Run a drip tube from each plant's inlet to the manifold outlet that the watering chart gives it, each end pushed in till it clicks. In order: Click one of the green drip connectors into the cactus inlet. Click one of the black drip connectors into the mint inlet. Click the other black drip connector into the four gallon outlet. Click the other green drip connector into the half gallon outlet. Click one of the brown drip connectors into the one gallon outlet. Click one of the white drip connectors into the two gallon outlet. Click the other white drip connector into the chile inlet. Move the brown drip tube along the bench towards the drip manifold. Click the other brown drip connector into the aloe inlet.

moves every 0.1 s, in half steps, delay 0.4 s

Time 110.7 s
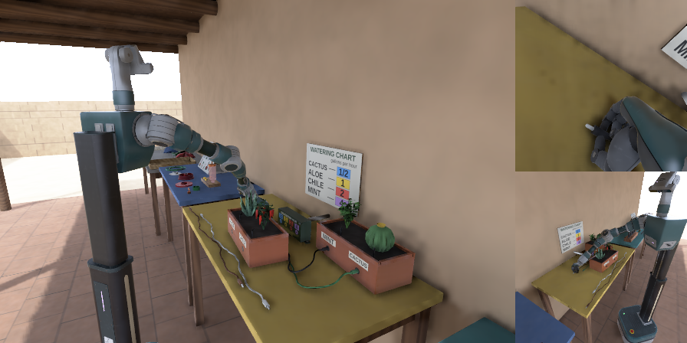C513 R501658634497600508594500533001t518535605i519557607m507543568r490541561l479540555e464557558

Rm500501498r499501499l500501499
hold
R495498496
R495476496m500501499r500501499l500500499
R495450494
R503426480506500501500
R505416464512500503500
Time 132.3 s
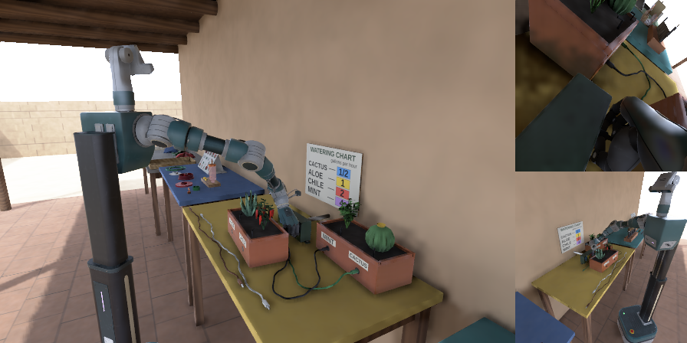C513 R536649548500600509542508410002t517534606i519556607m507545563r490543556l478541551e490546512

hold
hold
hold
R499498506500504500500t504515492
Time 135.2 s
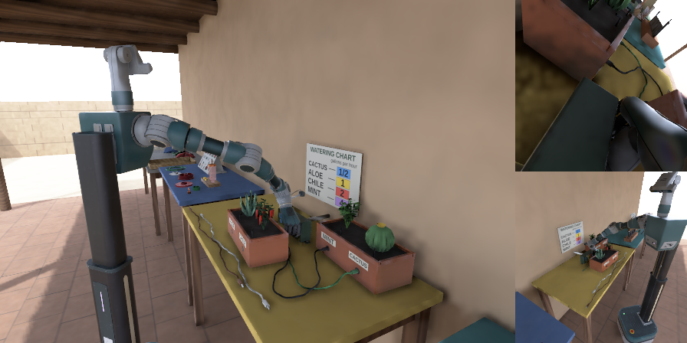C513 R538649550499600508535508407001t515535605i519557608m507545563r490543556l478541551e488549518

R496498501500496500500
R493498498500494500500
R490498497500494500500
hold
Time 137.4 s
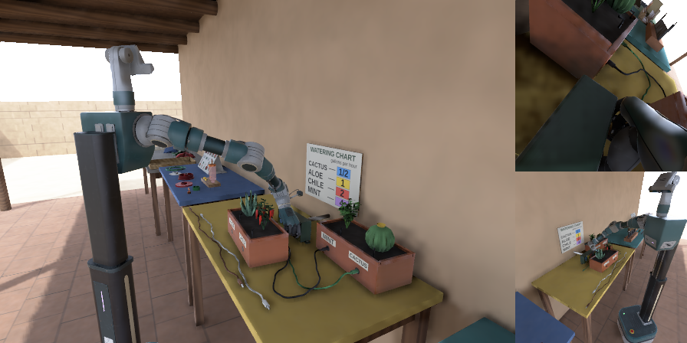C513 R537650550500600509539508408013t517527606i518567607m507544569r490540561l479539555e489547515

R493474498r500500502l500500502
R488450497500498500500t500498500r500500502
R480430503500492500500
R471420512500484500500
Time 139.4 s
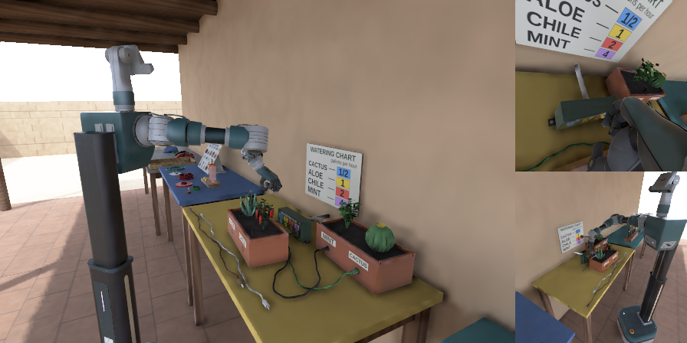C513 R511606585497600505595504470017t517525607i517569608m507544575r490540566l479539559e493529509

R472572526498462497500
R475582514498462497500e491524522
R478586507498462497500e490526520
R480584503496466495500e488532517
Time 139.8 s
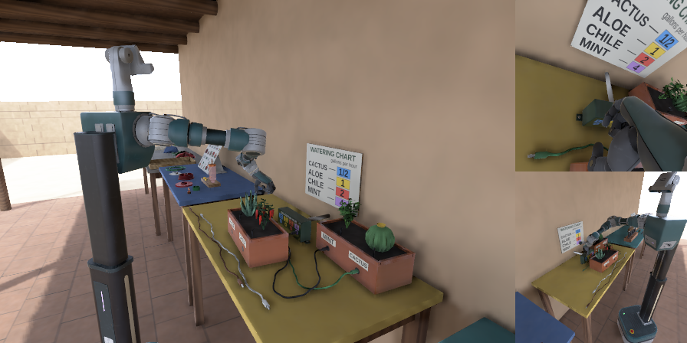C513 R505615598497600502600503498017t517525607i517569608m507544575r490540566l479539559e492533520

R482568499498474497500
R486546498499482498500
R493520498499490498500
hold
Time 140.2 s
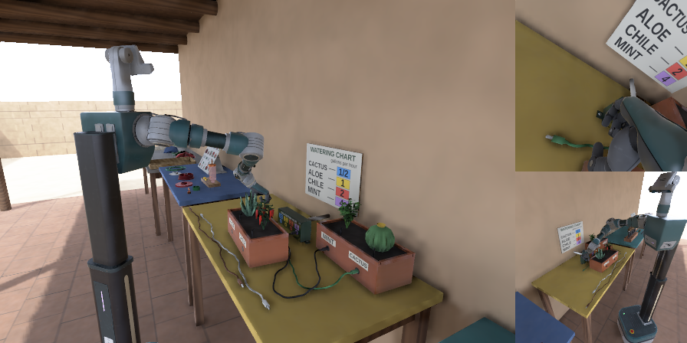C513 R500632601500600499597501525017t517525607i517569608m507544575r490540566l479539559e490539525

hold
R495518514503502500500
R492538529503506500500
R486552538500506500500
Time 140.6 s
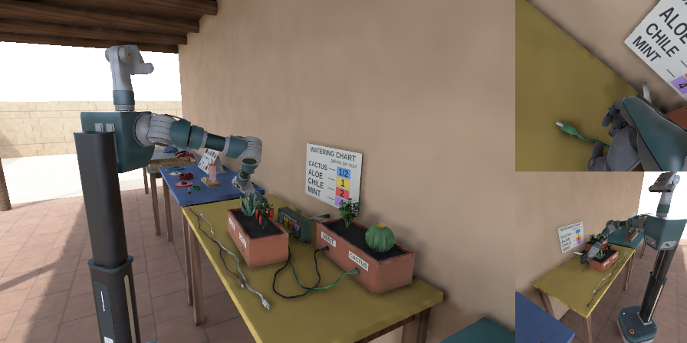C513 R499641601501600497593500536017t517525607i517569608m507544575r490540566l479539559e488543526

R488552537500506500500
R491544524
R496536511502502499500
R498530501
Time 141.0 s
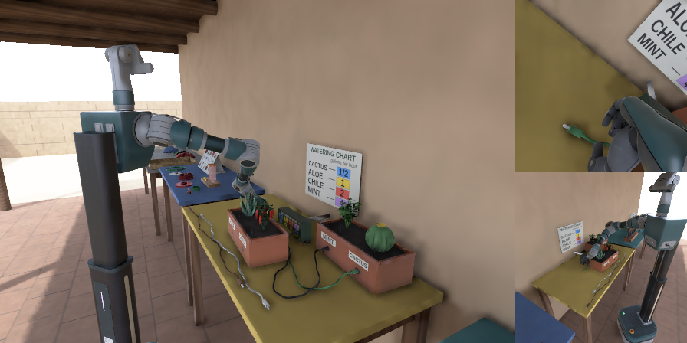C513 R498646605501600498594500534017t517525607i517569608m507544575r490540566l479539559e486546530

R497526500
R497514500
hold
Ri500501501
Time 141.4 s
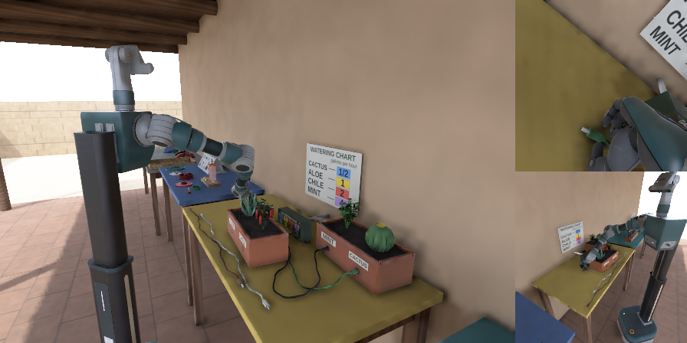C513 R497656610501600498595500532017t517525607i517569608m507544575r490540566l479539559e480553538

hold
Rt500503500i500498501
Rt500505500i500496501
hold
Ri500496501
Ri501496501
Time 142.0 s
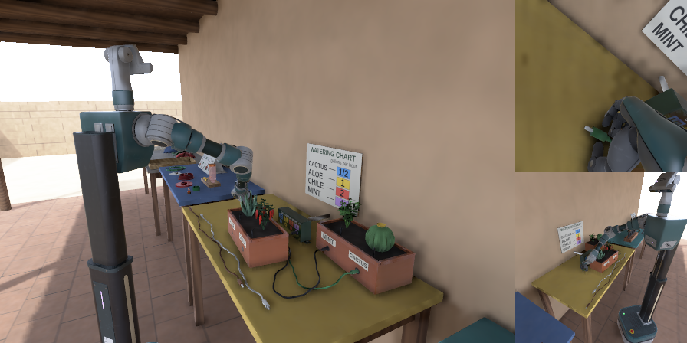C513 R497658610501600498595500532016t517525606i517568607m507544575r490540566l479539559e479555539

Rt501502500
Rt501502500i501496501
Rt500503500i500496501
Rt500503501i500496501
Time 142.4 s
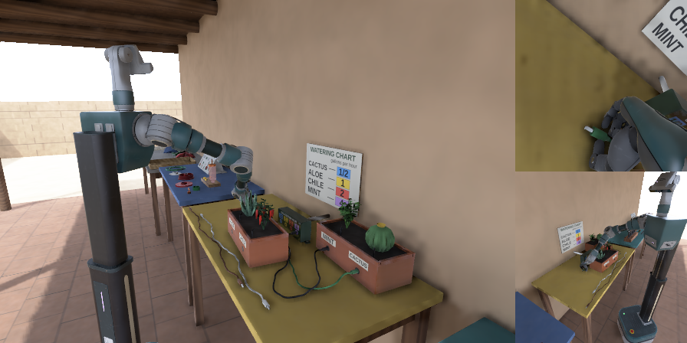C513 R497658610501600498595499532010t517529606i518565607m507544575r490540566l479539559e479555539

Rt500503500i500496500
Rt500499500i500500501
Rt501505497i501495497m500500498r500500499l500500499
Rt502511494i502489494m500500497r500500497l500500497
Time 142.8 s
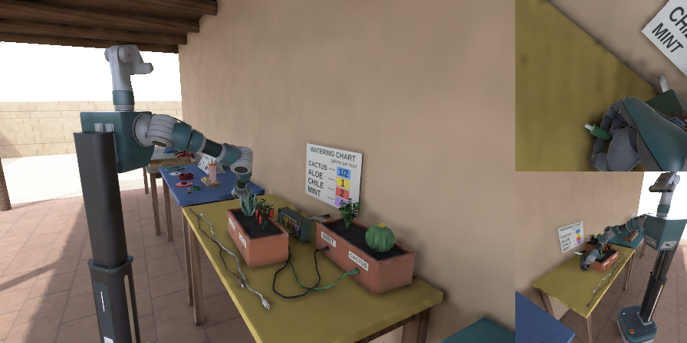C513 R497658610501600498595499532006t518532606i519561607m507544575r490540566l479539559e479555539

Rt502516492i503486492m500500497
Rt502514493m500500497r500500497l501500497
Rt502515493i503486494m500500497r500500497l501501498
Rm500500497l501501498
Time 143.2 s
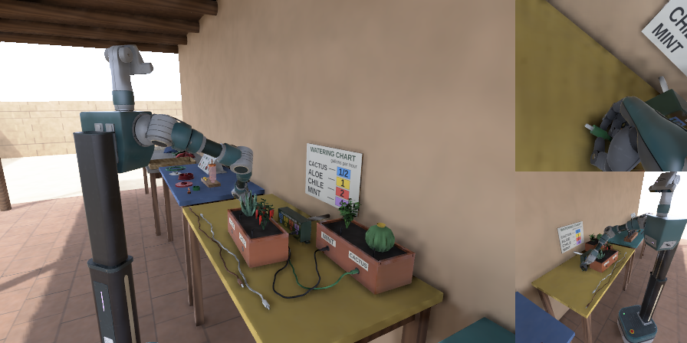C513 R497658610501600498595499532004t517533606i519559607m507544574r490540566l479539559e479555539

Ri503486493m500500497r500500497l500500498
Rt502514492m500500497l500500498
Rm500500497r500501497l500500498
hold
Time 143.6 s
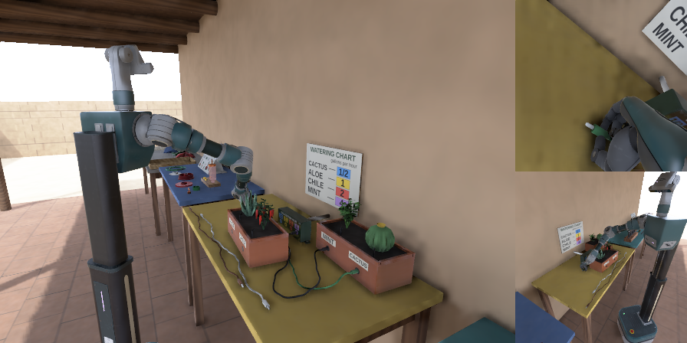C513 R497658610501600498595499532001t518535605i519558606m507544570r490540562l479539556e479555539

Rm500500497l500501498
Rr499501498
hold
R495500496
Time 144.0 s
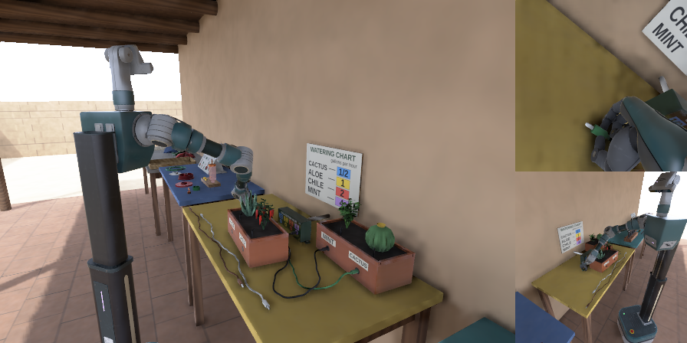C513 R497658610501600498595499532001t518535606i519558606m507544566r490541558l479540553e479555539

R494482495t501514492m500501499r500502499l500501500
R495460494498502501500
R506452488496512501500
R516460481493520500500
R519478476490526500500
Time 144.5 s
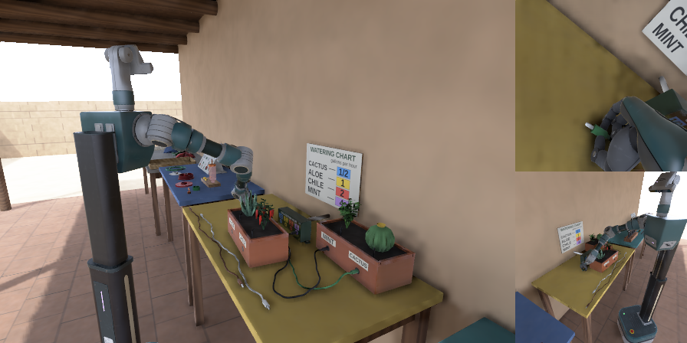C513 R497658610501600498595499532001t518535606i519558606m507544563r490542556l478541551e479555539

R521488474490530500500
R518496474491532502500
R518496474494532502500
R515498476497532502500
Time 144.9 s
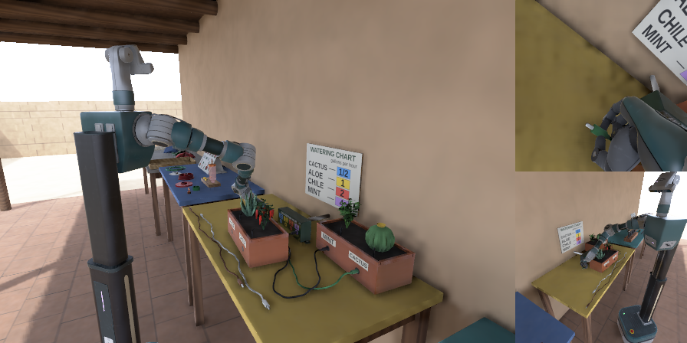C513 R498650607500600495597501525001t518535606i519558607m507545562r490543556l478542551e482551537

R512498479498532501500
R510498483501532502500
R508498484501532502500
R510498483501532502500
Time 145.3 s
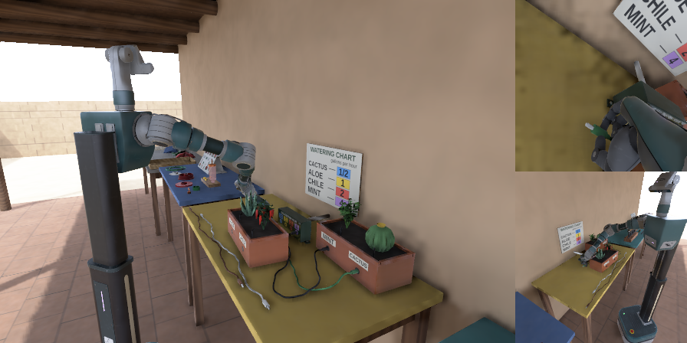C513 R503649602498599490600503503001t517535606i519558607m507545562r490543556l478542551e481551538

R508498481501532502500
R510498480501532502500
R510498480501532502500
R510498480501532502500
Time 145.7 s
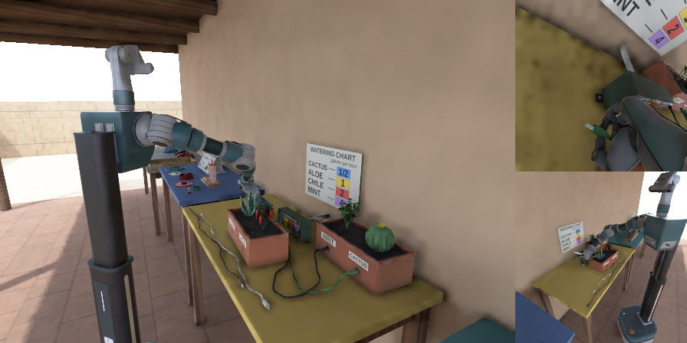C513 R505649599494599491598504480001t517535606i519558607m507545562r490543556l478542551e481552539

R512498479501532502500
R514498472501528502500
R517500462501526502500
R524500452501524502500
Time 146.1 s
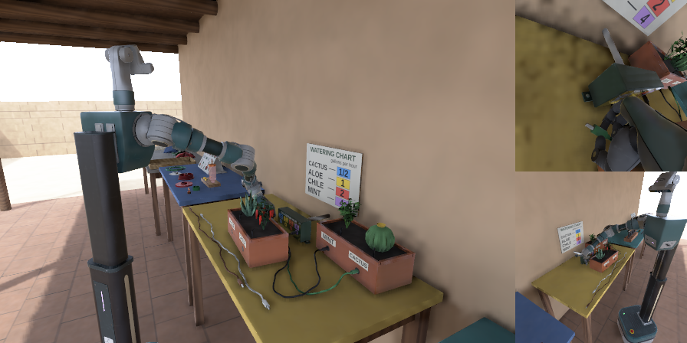C513 R508649595491599494590505458001t517535606i519558607m507545562r490543556l478542551e480553539

R528500447503520500500
R524500449501516502500
R517500460501512502500
R509498478501508502500
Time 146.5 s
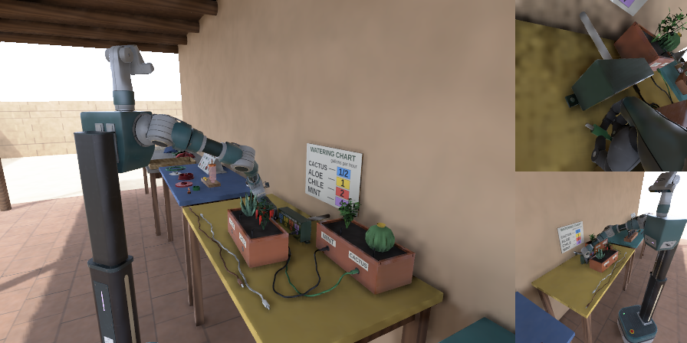C513 R511649590489599497579507440001t517535606i519558607m507545562r490543556l478542551e480553537

R501498492
hold
hold
R497498500499504498500
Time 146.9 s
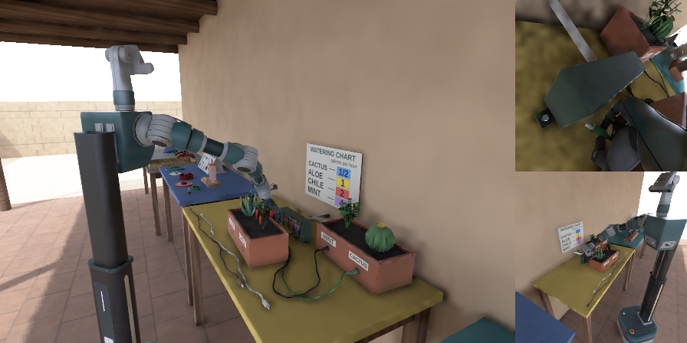C513 R516649580488599500571509430001t517535606i519558607m507545562r490543556l478542551e483553531

R496498501500510500500
R497498502500512500500
R496498501500512500500
R496498501502514499500
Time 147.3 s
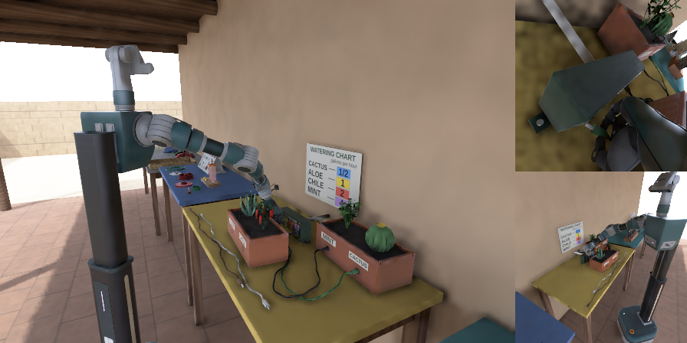C513 R517649579487599500570509429001t517535606i519558607m507545562r490543556l478542551e484552530

R496498501502514499500
R498498501500512500500
R498498501500512500500
R497498502500514500500
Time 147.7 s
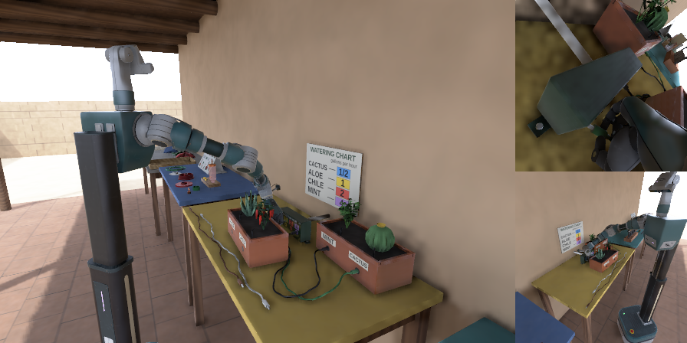C513 R517649580488599501565509424001t517535606i519558607m507545562r490543556l478542551e483553532

R496498501500514500500
R496498501500512500500
R497498500500512500500
R498498501500512500500
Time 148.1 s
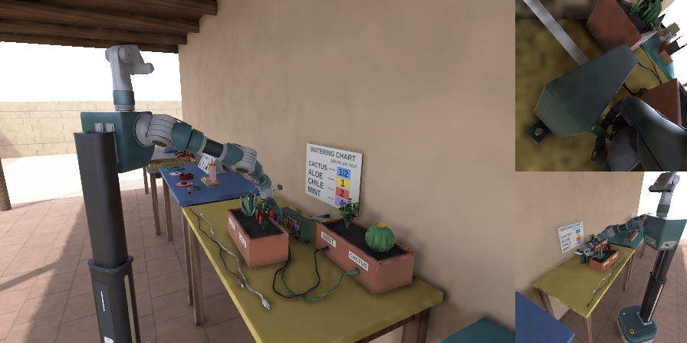C513 R517650580488599502557509419001t517535605i519558607m507545562r490543556l478542551e481554534

R497498502500514500500
R497498502500514500500
R496496501499512498500
R496496501499512498500
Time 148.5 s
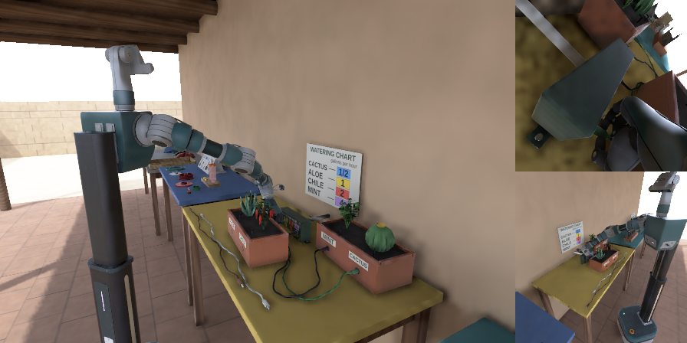C513 R517650581488599503549509414001t517535605i519558607m507545562r490543556l478542551e480555536

R496498501500510500500
R497498500
R496498498500502500500
hold
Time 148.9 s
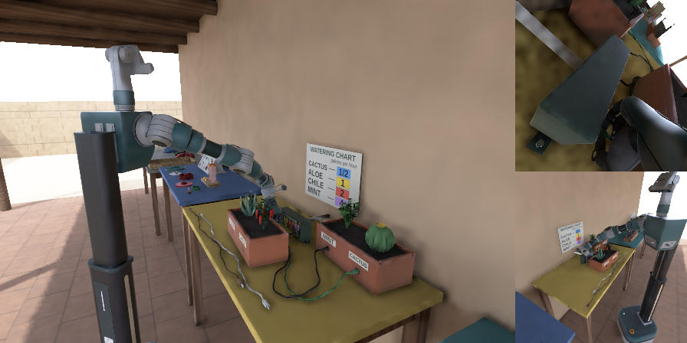C513 R517650581489599504541509409001t517535605i519558607m507545562r490543556l478542551e478556539

hold
R502496499
R504496499502500499500
R507496502
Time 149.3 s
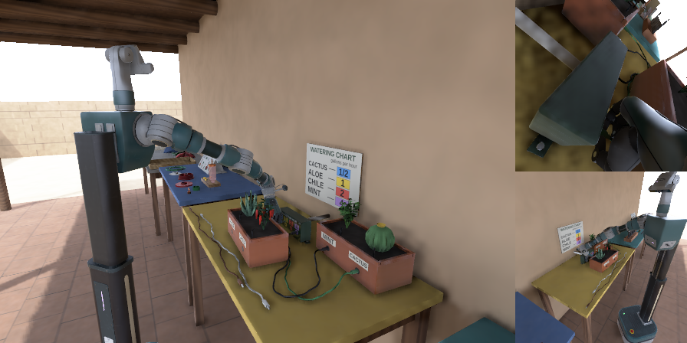C513 R516650582489599505537508407001t517535605i519558607m507545562r490543556l478542551e477556540

R507498502
R503502500
R500504497
R498500501
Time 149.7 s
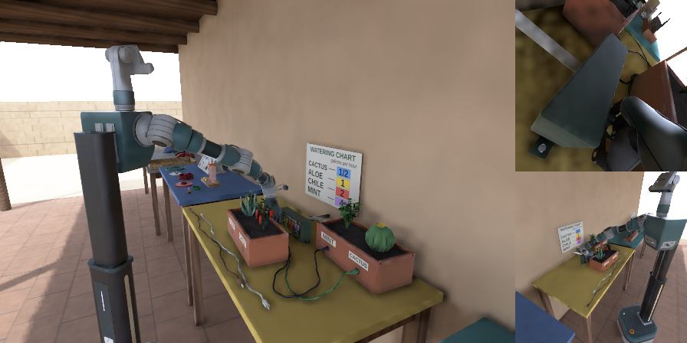C513 R517649582489599505537509407001t517535605i519558607m507545562r490543556l478542551e477556541

R496494505
R495488504
R496486498
R500492493
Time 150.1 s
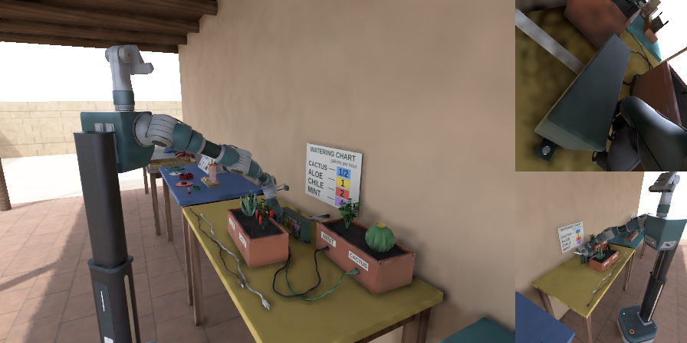C513 R519650583489599505537509407001t516535605i519558607m507545562r490543556l478542551e476557543

R501502492
R499506496
R497506500
R498500501
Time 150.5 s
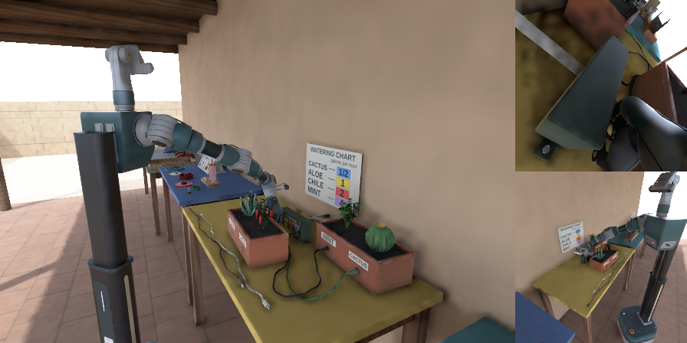C513 R519649583489599505537509407001t517535605i518558607m507545562r490543556l478542551e476556542

R498494501
hold
hold
hold
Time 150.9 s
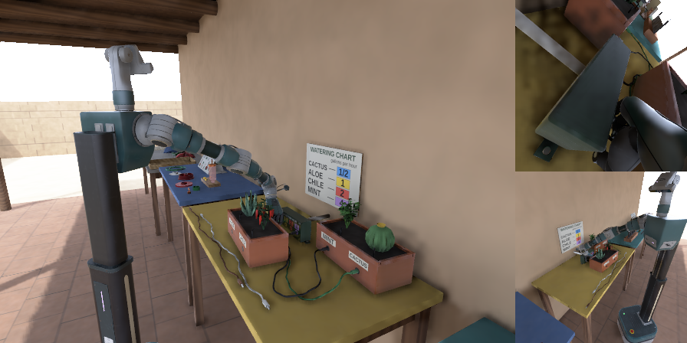C513 R519650583489599505537509407001t516535605i519558607m507545562r490543556l478542551e476557543

R500496500
R501496502
R501496502
hold
hold
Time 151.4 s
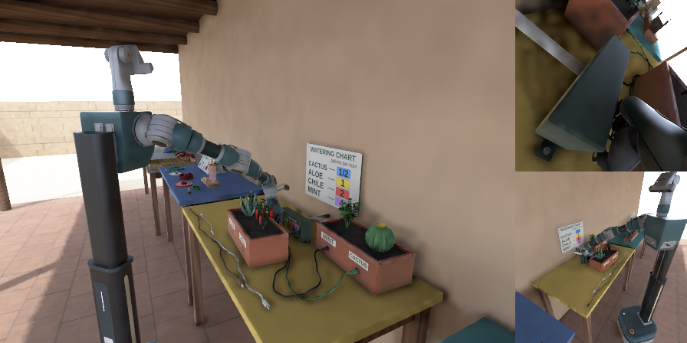C513 R519650583489599505537509407001t516535605i518558607m507545562r490543556l478542551e476557543

R496496498t504514493
R493496498
hold
R499498498
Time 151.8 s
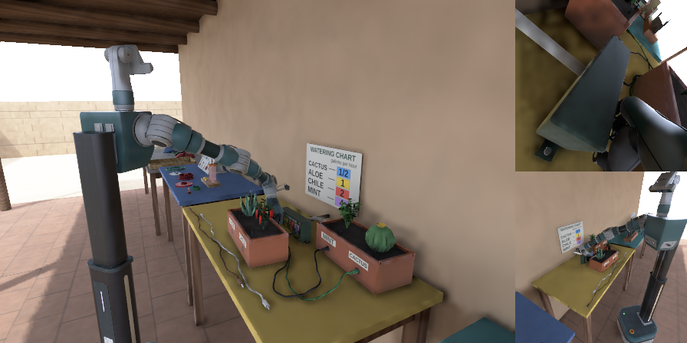C513 R519650583489599505537509407001t516536605i518558607m507545562r490543556l478542551e475557544

R500502497
R501506494
R502502493
R501494492
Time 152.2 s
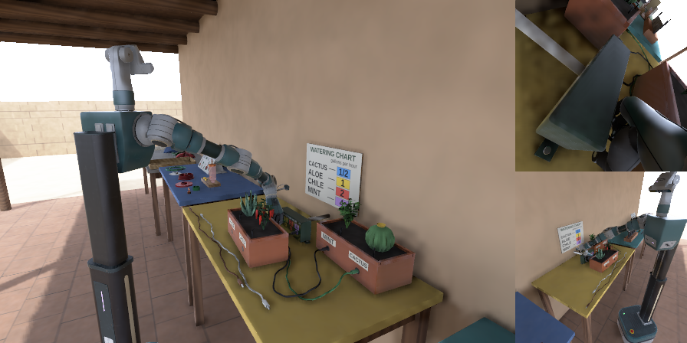C513 R519650583489599505537509407001t517535605i518558607m507545562r490543556l478542551e476557543

R501488494
R500484497
R497486502
R495490506
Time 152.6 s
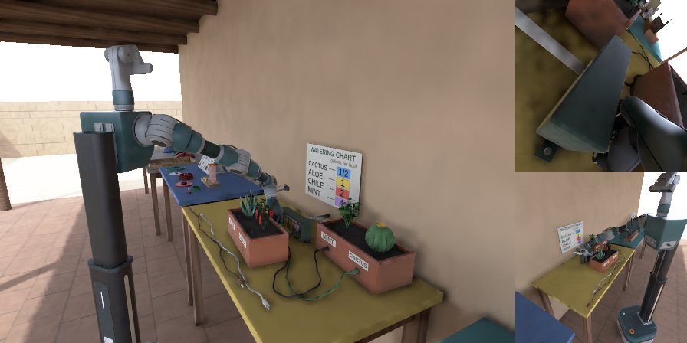C513 R519650583489599505537509407001t516535605i519558607m507545562r490543556l478542551e475558544

R494496509
R496500508
R496506505
R498510501
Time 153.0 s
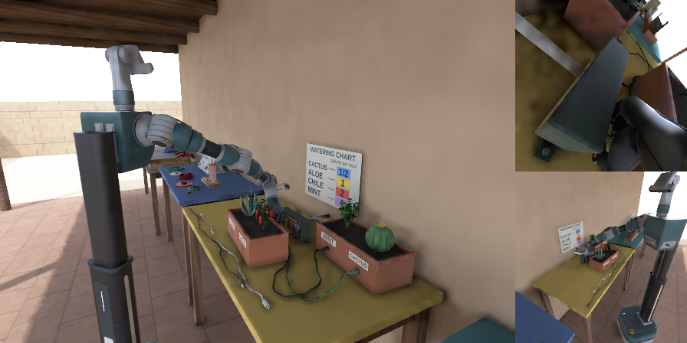C513 R519649583489599505537509407001t516535606i518558607m507545562r490543556l478542551e477556542

R502508496
R501504492
R503498488
R503496488
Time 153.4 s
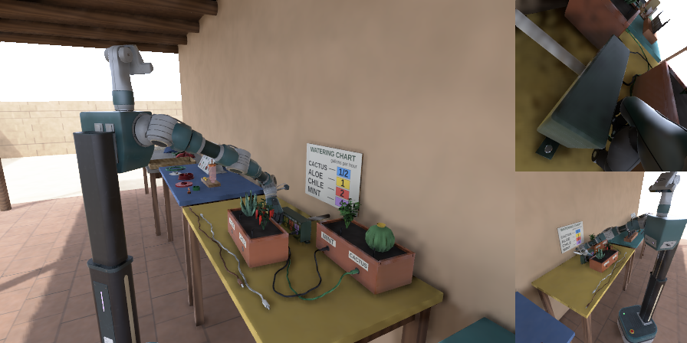C513 R519650583489599505536509407001t517535606i518558607m507545562r490543556l478542551e475557544

R501492494
R500492500
R498492501
hold
